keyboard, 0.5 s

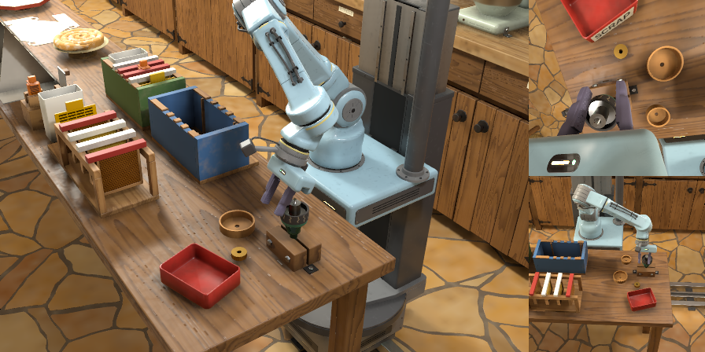R 10 706 1032, -43 87 -26, -53 -1 85, 38. Base. Camera 1657, 0 53 85, 100 0 0

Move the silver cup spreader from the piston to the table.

> d37 r24 w3 k10 q7 j13
